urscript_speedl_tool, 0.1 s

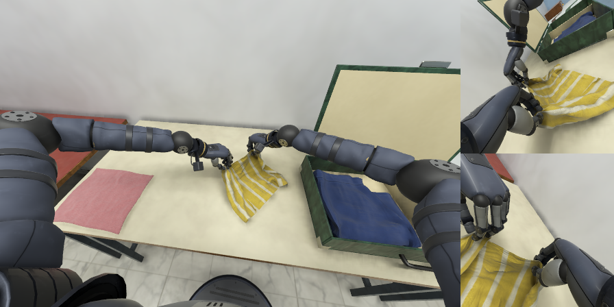R 101 494 495, -11 99 9, -53 -14 84, 0, tips 15 46 122, 21 57 126, 4 55 124, -12 51 122, -28 52 109. L -26 495 412, 15 99 6, -90 17 -41, 1, tips 16 -44 121, 21 -61 125, 4 -59 124, -13 -56 122, -28 -58 109. Base. Head 10 45. Camera 595, 0 71 71, 100 0 0

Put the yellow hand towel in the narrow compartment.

speedl(in_tool([-0.004, 0.083, 0.095, 0.00, 0.00, 0.00]), a=5) # right
rq_move(255) # right
set_thumb([0.000, 0.000, 0.000]) # right
set_index([0.000, 0.000, 0.000]) # right
set_middle([0.000, 0.000, 0.000]) # right
set_ring([0.000, 0.000, 0.000]) # right
set_little([0.000, 0.000, 0.000]) # right
speedl(in_tool([-0.096, 0.025, 0.073, 0.00, 0.00, 0.00]), a=5) # left
rq_move(255) # left
set_thumb([0.000, 0.000, 0.000]) # left
set_index([0.000, 0.000, 0.000]) # left
set_middle([0.000, 0.000, 0.000]) # left
set_ring([0.000, 0.000, 0.000]) # left
set_little([0.000, 0.000, 0.000]) # left
set_base([0.000, 0.000, 0.00])
set_head([0.00, 0.00])
